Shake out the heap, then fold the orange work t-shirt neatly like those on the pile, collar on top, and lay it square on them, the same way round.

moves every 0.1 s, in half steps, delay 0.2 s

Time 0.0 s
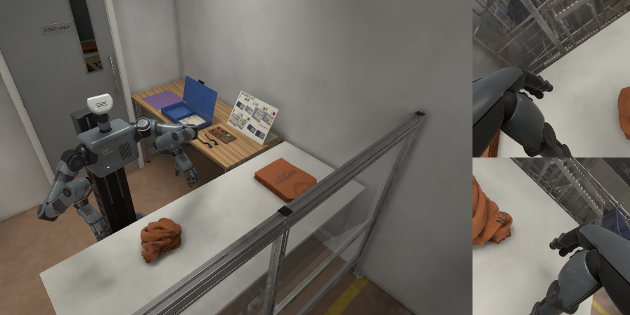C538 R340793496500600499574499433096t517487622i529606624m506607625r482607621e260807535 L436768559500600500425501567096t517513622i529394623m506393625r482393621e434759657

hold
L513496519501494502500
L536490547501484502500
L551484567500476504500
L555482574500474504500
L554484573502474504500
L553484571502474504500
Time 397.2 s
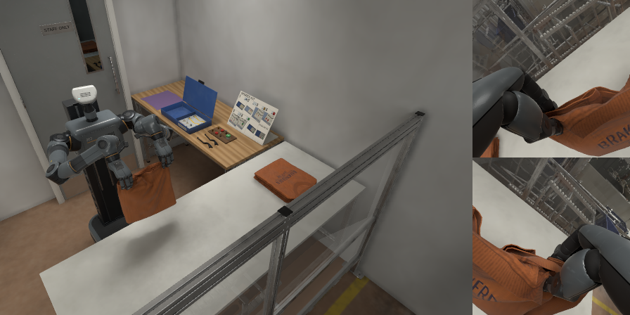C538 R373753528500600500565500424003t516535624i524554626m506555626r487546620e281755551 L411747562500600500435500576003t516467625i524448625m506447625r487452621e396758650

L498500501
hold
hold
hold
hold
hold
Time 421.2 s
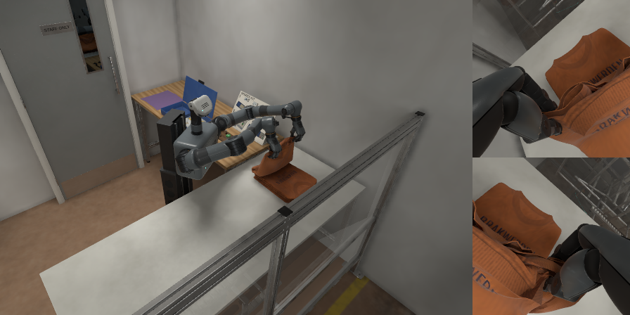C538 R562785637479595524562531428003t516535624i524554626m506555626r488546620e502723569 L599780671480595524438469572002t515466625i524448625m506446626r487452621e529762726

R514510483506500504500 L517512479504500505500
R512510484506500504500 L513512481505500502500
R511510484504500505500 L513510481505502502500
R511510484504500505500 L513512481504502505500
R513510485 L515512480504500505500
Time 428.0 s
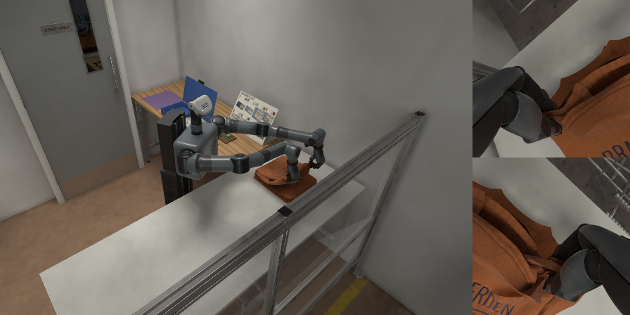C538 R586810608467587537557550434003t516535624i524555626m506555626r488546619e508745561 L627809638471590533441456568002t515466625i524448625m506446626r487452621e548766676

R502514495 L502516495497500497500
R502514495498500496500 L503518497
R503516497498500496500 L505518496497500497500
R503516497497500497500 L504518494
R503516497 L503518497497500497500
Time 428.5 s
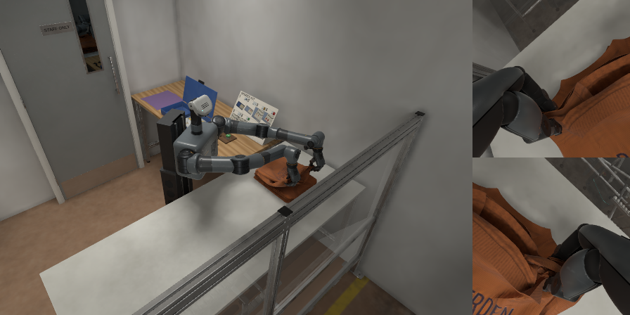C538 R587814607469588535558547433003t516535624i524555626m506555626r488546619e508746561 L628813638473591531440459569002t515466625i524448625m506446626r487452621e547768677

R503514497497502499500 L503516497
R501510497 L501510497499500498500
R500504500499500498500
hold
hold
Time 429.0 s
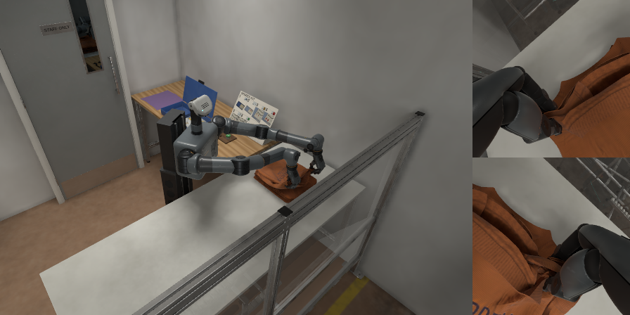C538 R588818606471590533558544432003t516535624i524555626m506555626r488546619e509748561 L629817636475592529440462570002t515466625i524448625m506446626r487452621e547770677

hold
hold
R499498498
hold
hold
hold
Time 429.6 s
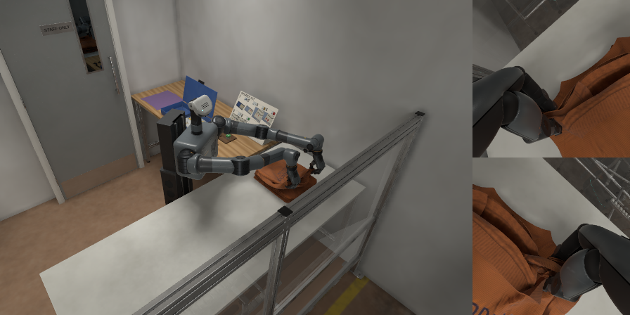C538 R588818606472590533559544432003t516535624i524555626m506555626r488546619e508748561 L629817636475593529440462570002t515466625i524448625m506446626r487452621e547770677

hold
hold
hold
hold
hold
hold
L500500500
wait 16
R500506500 L502506499
R503512501 L504512500497500499500
R503514501499500498500 L504514500
R504512500 L503514501499500498500
R502512499497500499500 L502514499499502498500
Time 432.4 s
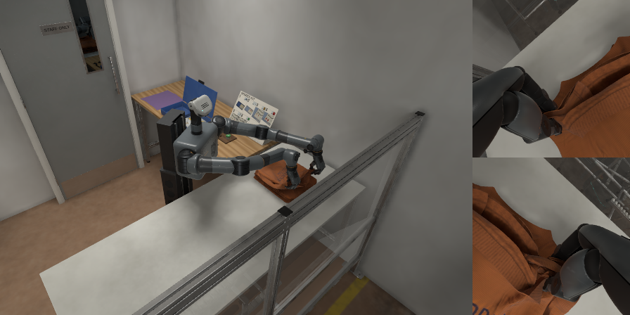C538 R588819606472590533559544432003t516535624i524555626m506555626r488546619e509749561 L629819636476593528439463570002t515466625i524448625m506446626r487452621e547771677

R502514499 L504514498e500496500
R503514501499500498500 L504514498497500499500e501496502
R504514500499500498500 L504512500e497502499
R503512501 L504516500497500499500
R502512499497500499500 L504514500
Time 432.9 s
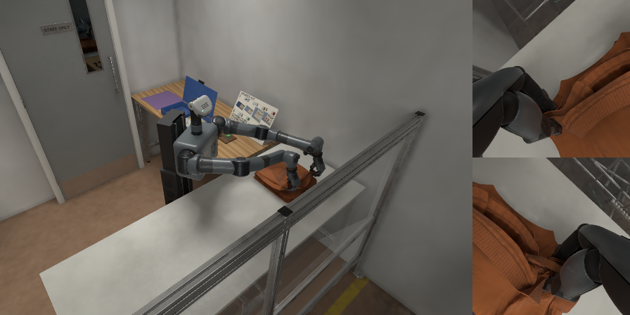C538 R589823606473591532559542431003t516535624i524555626m506555626r488546619e509751563 L631823636477594527439465571002t515466625i524448625m506446626r487452621e547771676

R502508499 L502510499499500498500
hold
Rm500485492
hold
hold
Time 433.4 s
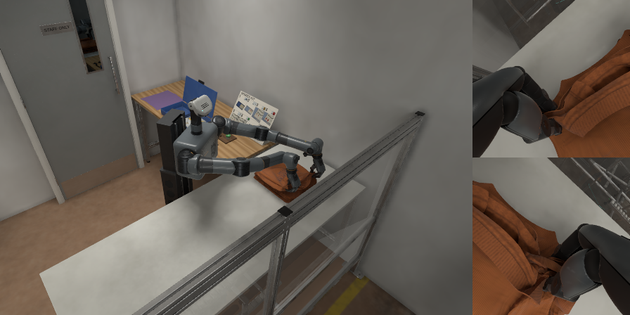C538 R590825606473591531560540431003t516535624i524555626m506555626r488546619e509752563 L631825636478594526439466571002t515466625i524448625m506445626r487452621e547772676

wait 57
R502504499t505535484i498478490m500486493r500499500 L501504502t507462483i498522490
R503506501t504525491i499486494m500491495r500503500 L501506502t505473490i499513494m500508495r500497500
R503506501t502505498i500501498m500502498r499511501 L502506499t503493497i500496500m500498498r499492500
R504504498t501503499i500501499m500500498r499508501 Lt502495499i500495501m500500499r499493500
R505502496t501497500i501505499m500505498r499510500 L503504497t502501499i501493499m500496499r499492500
R505502496t501499500i500501499m500501498r499506501 L505502496t502499500i500498498m500500499r500496500
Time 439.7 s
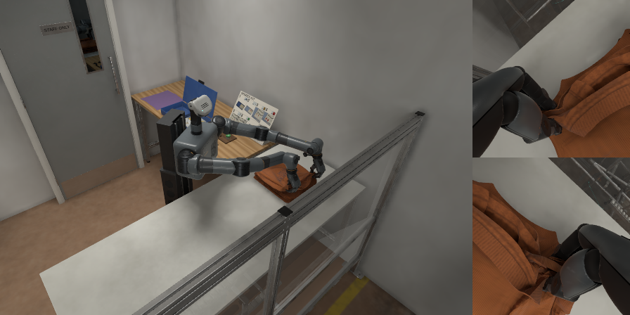C538 R590826606473591531560541431004t516536624i524556626m506557626r487549620e509753564 L631826636478594526439466571004t515465624i524446626m506444626r487449621e547772676

R506502493499500498500t501494499i501506498m500507498r499509501 L506500493497500497500t502505499i501494496m500494498r499492500
R509502490498500496500t501497499i500503499m500503499r500504501 L507500490494500496500t501501499i500497497m500498498r500497500
R510500487496500495500t501492499i501509499m500507500r499507500 L509500490493500494500t501507499i501492498m500493499r499493500
R510500489494500496500i500504501m500503501 L510498487493500494500t500506499i500496501m500496501
R510500489496500495500t500488500i501507501m500508501r499509500 L509500490493500494500t500512499i501493502m500492501r499491500
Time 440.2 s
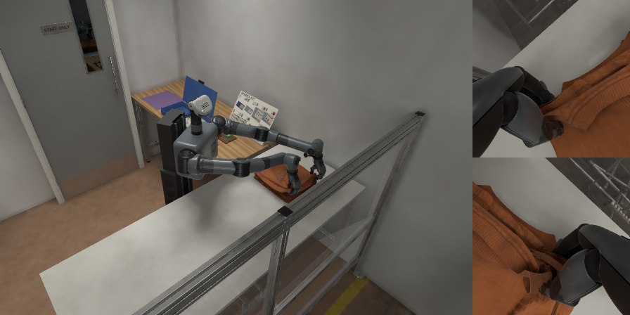C538 R592826604475592530560539430017t517530623i525564624m506564623r486563621e509753564 L633826634479595523438469572014t517468623i525437623m506438623r486439621e547772674

R510500489496500495500t500496501i500503501m500504501r500505500 L509500490493500494500t499506500i500497502m500495501
R510502487496500495500t499495500i501506500m500507500r499508500 L508500492493500494500t499507501i501493501m500492500r499491500
R510502489496500495500t499500500i500503500m500503500r500503500e501494506 L509498490493500494500t500502501i500497500m500496500r500496500
R510500487497500497500t500495500i501507500m500507500r499506500 L509498490493500494500t500506501i501493500m500493500r499493500
R510500487495500498500t500499500i500505500m500502500r500502500 L509498490493500494500t500501500i500498500m500498500r500498500
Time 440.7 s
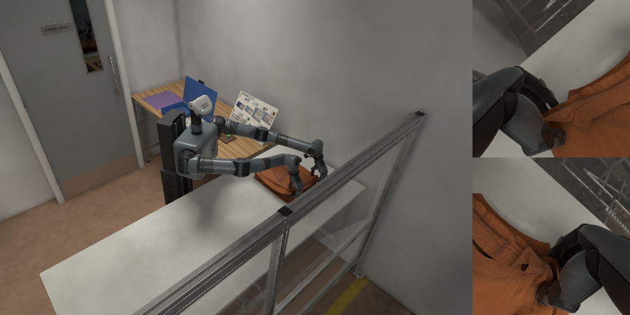C538 R595827601478594526562534429034t517520624i526571625m506571625r485572621e510754565 L635826631484597518437476574033t517479623i526429625m506429625r485429621e547773674

R510502487494500496500t500494500i501509500m500506500r499506500 L509500490493500494500t500506500i501494500m500494500r499494500
R510502489496500495500t500498500i501506500m500502500r500502500 L509500490493498494500t500502500i500499500m500499500r500499500
R510500489496500495500t500493500i501512500m500507500r499507500 L509498490493500494500t500507500i501494500m500493500r499494500
R510502487496500495500t500498500i501506500m500502500r500502500 L509498490493500494500t500502500i500498500m500498500r500498500
R510502487497500497500t500493500i501511500m500506500r499506500 L509498490493500494500t500507500i501493500m500493500r499493500
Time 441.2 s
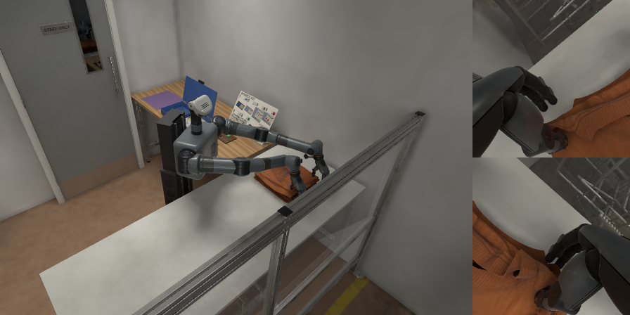C538 R598827597482596522563528427047t517515623i526579624m506579625r485579621e510753566 L638826628490599511436485575047t517485624i526422625m506422625r485422621e546774675

R511502486497500497500t500498500i500505500m500502500r500502500 L509498490493500494500t500502500i500498500m500499500r500498500
R512498488494500496500t500493500i500504500m500507500r499507500 L509496490493500494500t500507500i501494500m500494500r499494500
R509498490494500496500t500498500i500498500m500503500r500503500 L509498490495500493500t500502500i500498500m500498500r500498500
R509498490496500495500t500493500i500503500m500507500r499507500 L507498490495500493500t500507500i501493500m500493500r499493500
R510498487496500495500t500498500i500500501m500502500r500502500 L507496490493500494500t500502500i500498500m500498500r500498500
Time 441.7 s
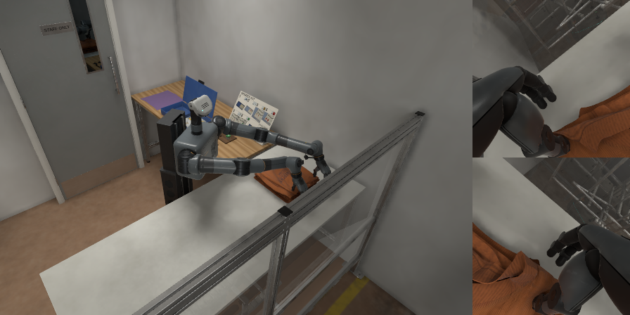C538 R601827594485597517564523426063t517508623i527589624m506586625r484586621e510754567 L641825625495600505435493576061t517492624i527415625m506415625r484415621e546775675

R511500486496500495500t500493500i501506500m500507500r499507500 L509496490493500494500t500507500i501493500m500493500r499493500
R510500489496500495500t500498500i500501500m500502500r500502500 L509498490493500494500t500503500i500498500m500497500r500498500
R510498487496500495500t500493500i501506500m500507500r499507500 L509496490493500494500t500508500i501493500m500492500r499493500
R510498487496500495500t500498500i500502500m500502500r500502500 L507496490493500494500t500503500i500497500m500497500r500497500
R510498487497500497500t500493500i501507500m500507500r499507500 L509496490493500494500t500507500i501492500m500493500r499492500
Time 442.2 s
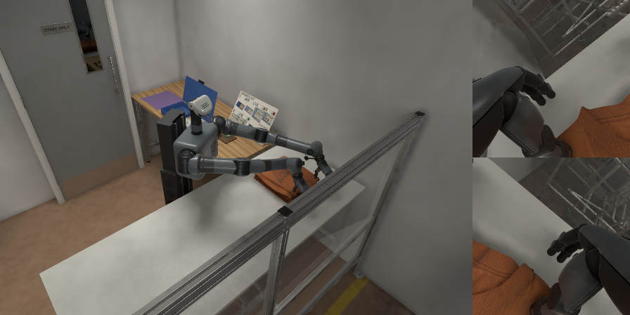C538 R603827591488598514564518426075t516501624i528592625m506593625r483593621e510755567 L643825623500600500435500576073t517498624i528408625m506408625r483408621e546775675

R510498489495500498500 L508496492493500494500t500505500m500495500
R510498489494500496500 L509494490492500492500
R510498489496500495500i500501500 L508496492493500494500
R509498490496500495500 L508494492493500494500
R509498490496500495500 L506494493493498494500
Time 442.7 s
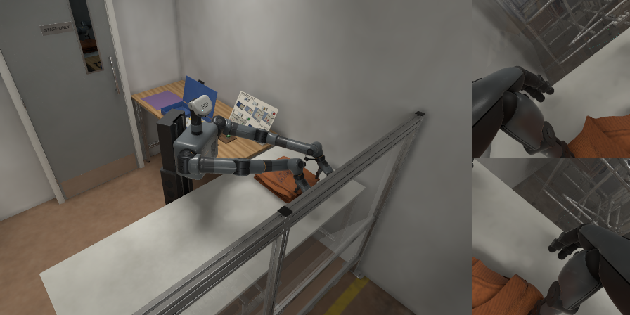C538 R607826587492599509565512425090t516493623i528600625m506600625r483600621e510756568 L645824620506600493435510576091t516507624i529400625m506400625r483400622e546777675

hold
hold
L500500500
R499500498
hold
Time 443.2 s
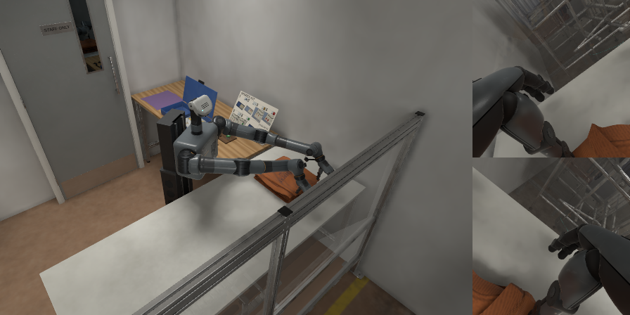C538 R608826586494600507565509425090t516493623i528600625m506600625r483600621e510756569 L647823618509599489435514575091t516507624i529400625m506400625r483400622e545777676

hold
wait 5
R498488501 L500488500
R498478501497500499500 L498478501499502498500
R498472501 L498472501
R499472503497502499500 L498474501499500498500
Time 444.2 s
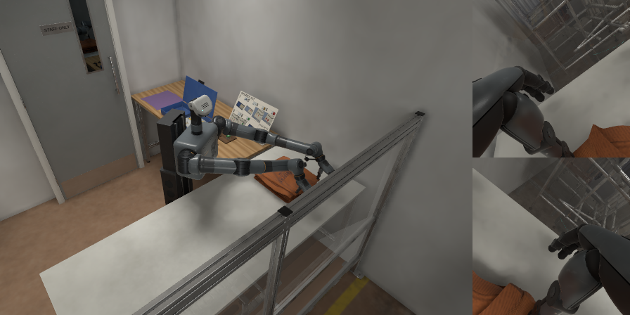C538 R608824585495600506565508425090t516493623i528600625m506600625r483600621e510755568 L647820618509599489436515575091t516507624i529400625m506400625r483400622e546777677

R500472500 L500472500
R498474501499500498500e498476495 L499474503497500499500
R498474501 L498474501
R495472504497500499500 L495472504
R477464517497498499500 L483462521503500501500
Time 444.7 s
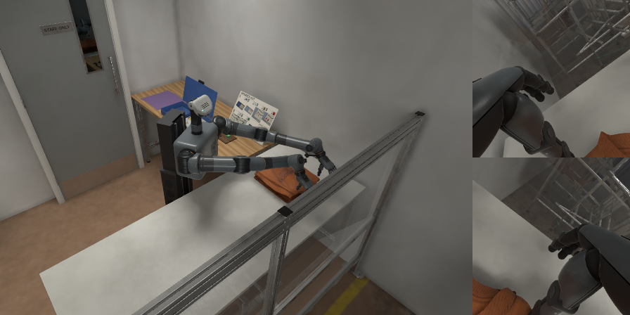C538 R608816586496600505565506424090t516493623i528600625m506600625r483600621e510750567 L646814619511599488436516575091t516507624i529400625m506400625r483400622e546776680

R456452528500496500500 L468454540505500502500
R444448536500494500500 L459450551507500506500
R441446539501494502500e482442473 L457448552507500506500e491488565
R443448538501494502500 L461450550506500508500e489480559
R446450537501494502500 L461452550506502508500
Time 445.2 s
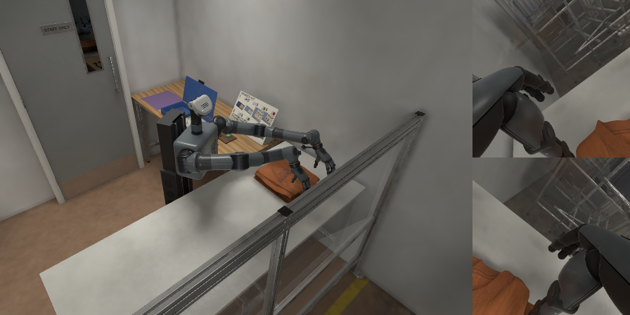C538 R599806592497600504567505426090t516493623i528600625m506600625r483600621e507740561 L640803627508599491436512575091t516507624i529400625m506400625r483400622e545776691

R446450537501494502500 L461450550508502508500
R444450538501494502500 L461450550508500508500
R444448538501494502500 L461448550508500508500
R444450538502496504500e481462495 L459450551507500506500
R446460537502494504500e482464499 L457458552504500505500
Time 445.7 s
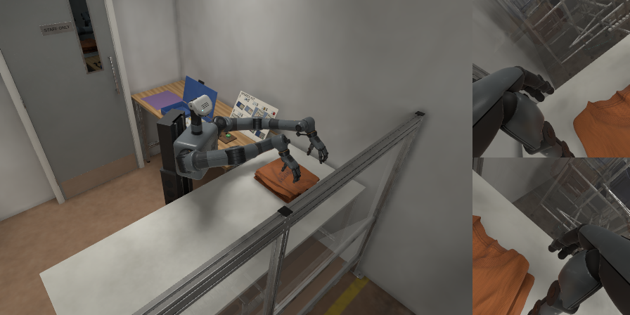C538 R582791603496600504572506430090t516493623i528600625m506600625r483600621e501726555 L628789642502600498435502576091t516507624i528400625m506400625r483400622e541769707

R447470534501494502500 L452468556504502505500
R449472533501494502500 L451470558504504505500
R448472531501496502500 L451468558
R446474532501496502500 L451468557503502503500
R447474534501494502500 L451470557504502505500
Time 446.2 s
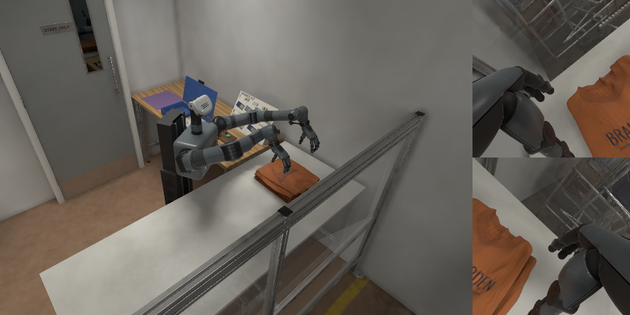C538 R568782613495600505575507434090t516493623i528600625m506600625r483600621e496718554 L615779657499600502436498577091t516507624i528400625m506400625r483400622e533765721

R449472533501494502500 L451470557
R449472533501494502500e485476506 L453470558502502504500
R446474532501494502500e484474509 L451470558504502505500e453466542
R446474532501494502500 L450470559504502505500
R446474532501496502500 L451468558503502503500
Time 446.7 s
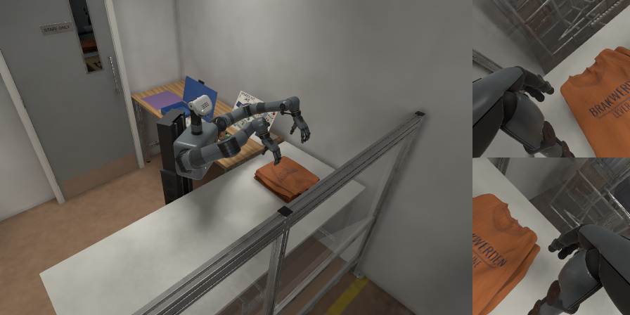C538 R554775622493600506578509438090t516493623i528600625m506600625r483600621e493712555 L602771673497600505438494578091t516507624i528400625m506400625r483400622e521758734

R449472533501496502500 L451470558502502504500
R449472533501494502500 L451470558502502504500
R450476531501494502500 L453472553503502503500
R469486518 L471482533503502503500
R490494507 L490494511
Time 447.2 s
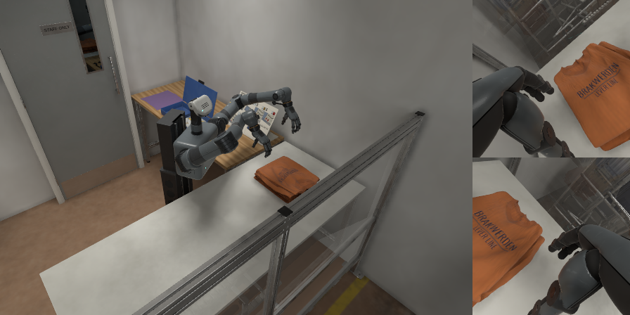C538 R540768631492600506581510442090t516493623i528600625m506600625r483600621e490708557 L589763688495600508439491579091t516507624i528400625m506400625r483400622e507749742

L503500501
hold
hold
hold
hold
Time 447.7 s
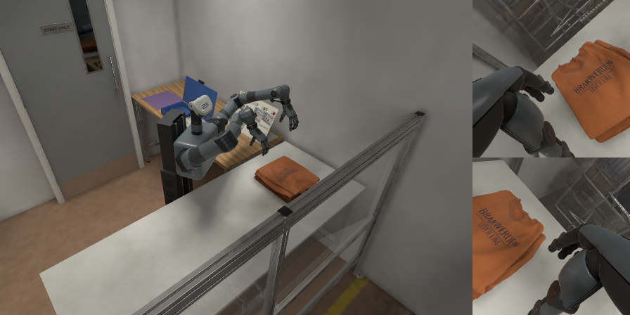C538 R539767631492599506581510442090t516493623i528600625m506600625r483600621e490707557 L588762690494599509440489579091t516507624i528400625m506400625r483400622e506749743

R498500501
hold
hold
hold
R521518482501486502500
R541538464501472502500
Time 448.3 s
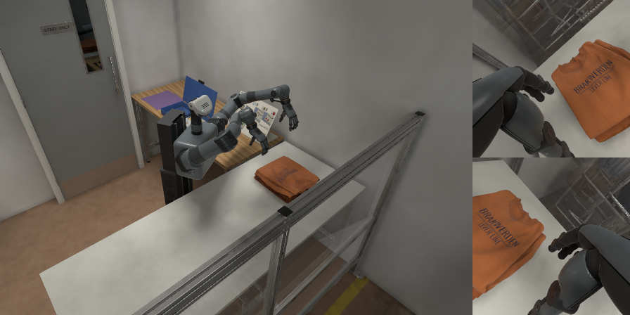C538 R538767632492599506581510442090t516493623i528600625m506600625r483600621e490707557 L588762690494599509440489579091t516507624i528400625m506400625r483400622e506749743

R552548453501466502500e503534448
R552548453501466502500e502532451
R548548455501466502500e503536453
R547546458501466502500e502540455
R549546457503466501500e499540459
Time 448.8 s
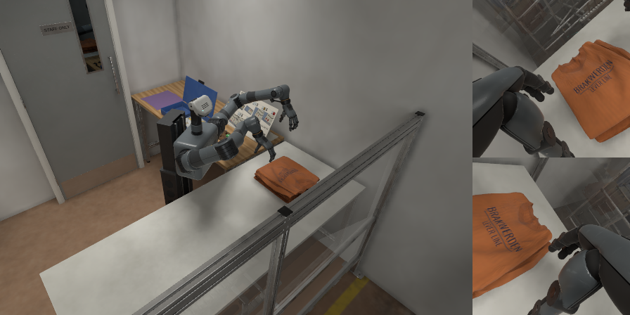C538 R549778622489599503593512465090t516493623i528600625m506600625r483600621e491716545 L588762690494599509440489579091t516507624i528400625m506400625r483400622e506749743

R550546459503468501500
R549548457503468501500
R548546459501468502500
R541542469501468502500
R534536483502472499500
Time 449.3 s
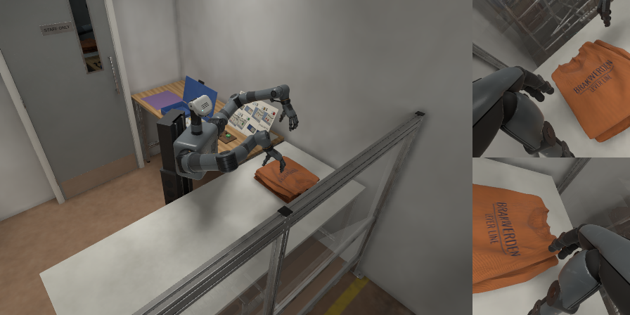C538 R563790610486599500599514495090t516493623i528600625m506600625r483600621e492727536 L588762690494599509440489579091t516507624i528400625m506400625r483400622e506749743

R530536489501474497500
R530536489500474500500
R529536487500474500500
R529536487502474499500e509522500
R529536487502476499500
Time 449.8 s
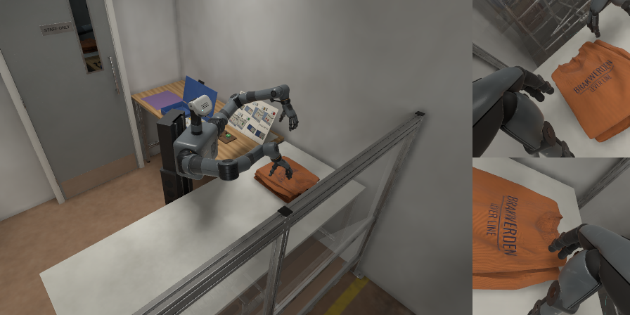C538 R572800605486599497597515521090t516493623i528600625m506600625r483600621e494736534 L587762690494599509440489579091t516507624i528400625m506400625r483400622e506749743

R528536490500476500500
R528536490500474500500
R527534488502476499500
R518520492501484497500
hold
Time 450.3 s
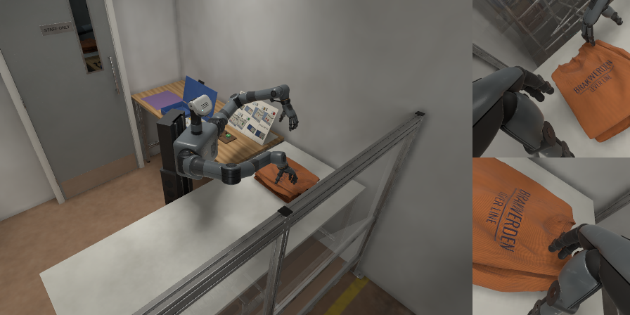C538 R580810602487599494589515544090t516493623i528600625m506600625r483600621e497743536 L588762690494599509440489579091t516507624i528400625m506400625r483400622e506749743

hold
hold
R499508503
R501516502
R501520502
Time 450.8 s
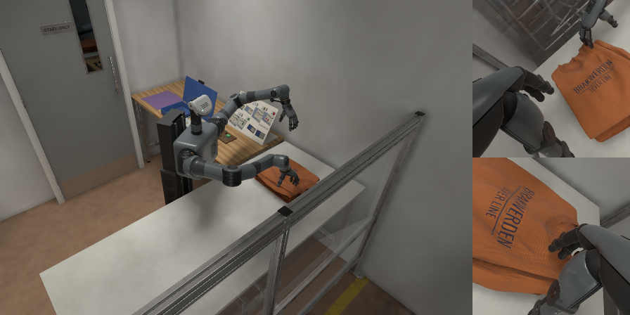C538 R581812601488599493587514548090t516493623i528600625m506600625r483600621e498744536 L587762690494599509440489579091t516507624i528400625m506400625r483400622e506749743

R499520503
R499518503
R499518503
R501518502501502502500
R501520502
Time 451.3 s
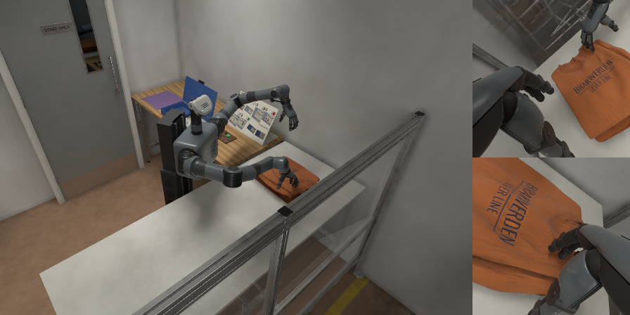C538 R581817602488599493587514548090t516493623i528600625m506600625r483600621e499747537 L588762690494599509440489579091t516507624i528400625m506400625r483400622e506749743

R499520503
R498518501e501502502
R497510497
R495502493
R494500492
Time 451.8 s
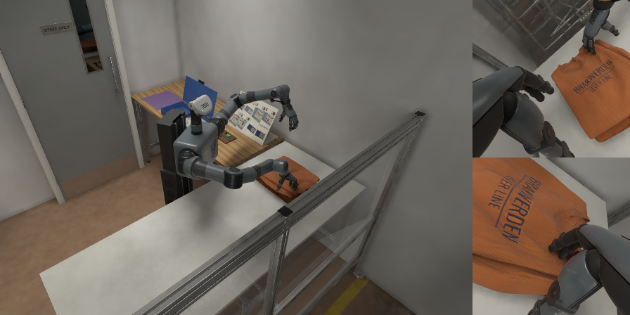C538 R581822602487599494587515547090t516493623i528600625m506600625r483600621e499748537 L588762690494599509440489579091t516507624i528400625m506400625r483400622e506749743

R492502492
R492502492
R494500492
R494500492
R493500494
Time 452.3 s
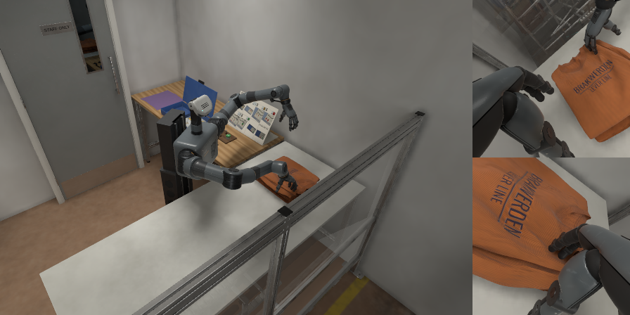C538 R580823600487599494587514547090t516493623i528600625m506600625r483600621e498748535 L588762690494599509440489579091t516507624i528400625m506400625r483400622e506749743

R492502492
R494502492
R494502492
R492500492
hold
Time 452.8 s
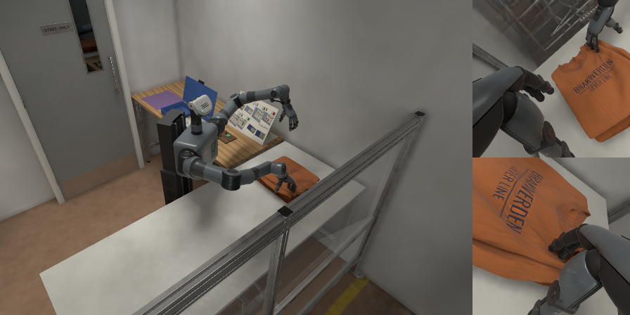C538 R578823598487599494587514547090t516493623i528600625m506600625r483600621e496748533 L588762690494599509440489579091t516507624i528400625m506400625r483400622e506749743

hold
hold
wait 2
R502500499
hold
R502502499
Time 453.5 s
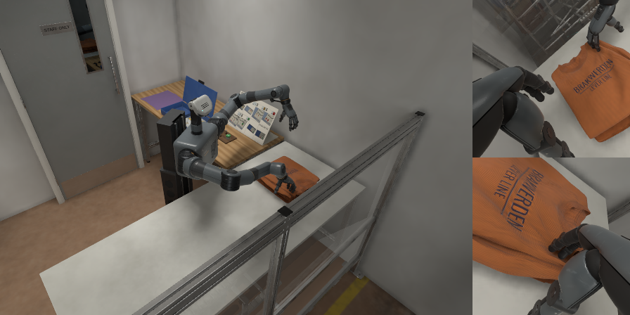C538 R578823598487599494587514547090t516493623i528600625m506600625r483600621e496748533 L588762690494599509440489579091t516507624i528400625m506400625r483400622e506749743

hold
hold
hold
R497500497
R493502494499500498500m500501500
R492504492
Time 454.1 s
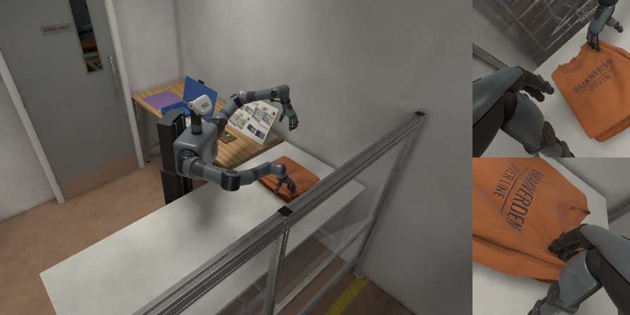C538 R578823598487599494587514547090t516493623i528600625m506600625r483600621e496748532 L588762690494599509440489579091t516507624i528400625m506400625r483400622e506749743

R495504493
R493502494
R493502494
Rm500499500
R499502498
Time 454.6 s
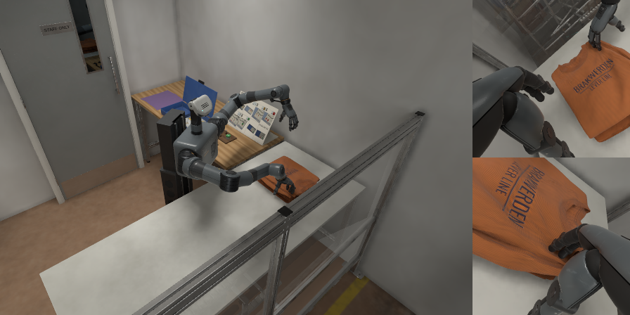C538 R576824596488599493587514547091t516493623i528600625m506602625r483600621e495748531 L588762690494599509440489579091t516507624i528400625m506400625r483400622e506749743

hold
hold
Rm500498500
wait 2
R499488498
R497478499m500499500
R497472499
R497472499m500501500e496480500
R497470499500498500500m500501500
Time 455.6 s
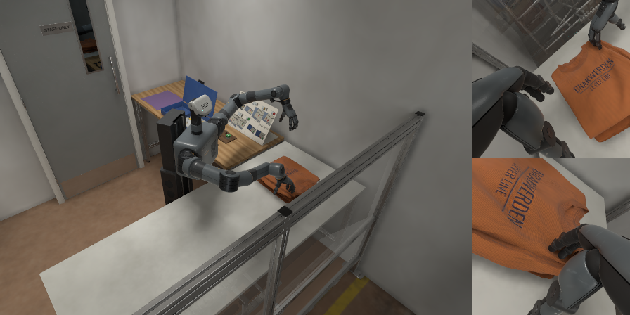C538 R576822596488599493587514547090t516493624i528600625m506600625r483600621e494747530 L588762690494599509440489579091t516507624i528400625m506400625r483400622e506749743

R498472501
R499472498
R497470499500502500500
R486464508500514500500
R474458520500524500500
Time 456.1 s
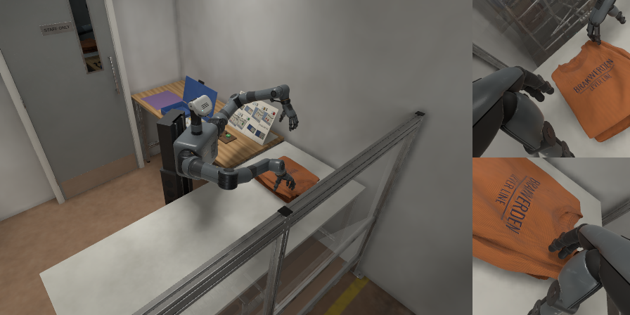C538 R575814595488599493587514548091t516493624i528600625m506601624r483600621e492742529 L588762690494599509440489579091t516507624i528400625m506400625r483400622e506749743

R469454524498530501500
R468454523498532501500
R469454524500530500500e492462508
R469454524500530500500
R468454523500530500500
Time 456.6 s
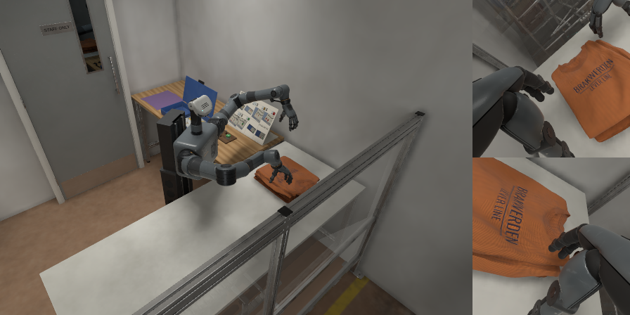C538 R568802601487599496596514526091t516493624i528600625m506601624r483600621e490734530 L587762690494599509440489579091t516507624i528400625m506400625r483400622e506749743

R468454523500530500500
R468454523498532501500
R467456525498530501500
R463456536500528500500
R460460544500526500500e504464533
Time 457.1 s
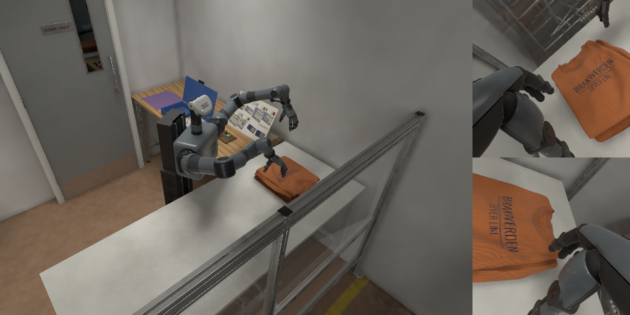C538 R560790607487599500599513497091t516493624i528600625m506601624r483600621e489725534 L587762690494599509440489579091t516507624i528400625m506400625r483400622e506749743

R458462549497524499500e504460540
R456464550497524499500e505464541
R456464550499526498500e504466544
R457462547499526498500
R457462547499524498500
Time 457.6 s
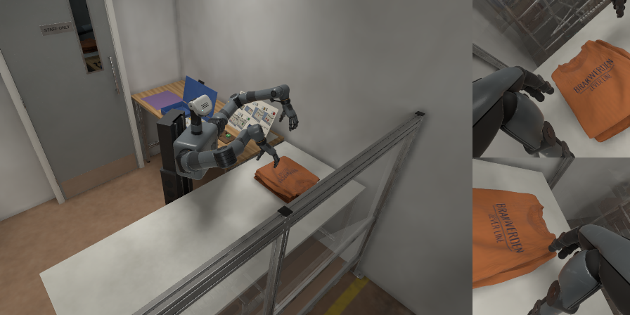C538 R549779620488599503596512474091t516493624i528600625m506601624r483600621e490716544 L588762690494599509440489579091t516507624i528400625m506400625r483400622e506749743

R458462549500524500500
R458462549500524500500
R461466546497522499500
R475480528497514499500
R491492508
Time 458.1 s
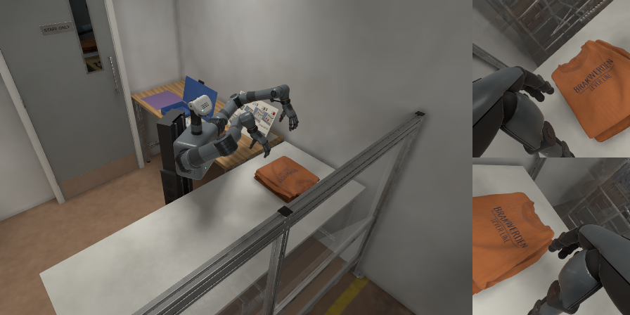C538 R537769633491599505587511452091t516493624i528600625m506601624r483600621e490708557 L588762690494599509440489579091t516507624i528400625m506400625r483400622e506749743

hold
hold
hold
hold
R499500503
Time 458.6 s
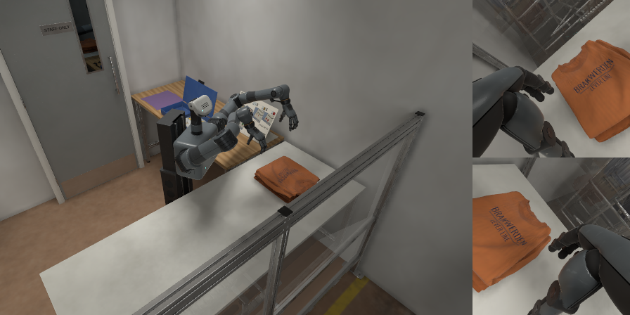C538 R535768635491599505585510449091t516493624i528600625m506601624r483600621e490707558 L588762690494599509440489579091t516507624i528400625m506400625r483400622e506749743

hold
hold
hold
hold
hold
